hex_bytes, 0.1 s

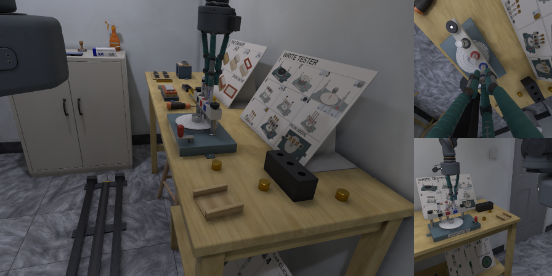R 23 163 763, -1 100 0, 92 1 38, 15. Base. Camera 348, 2 42 91, 100 -6 0

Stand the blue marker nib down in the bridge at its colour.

7FB80486D800800800ECB800800800
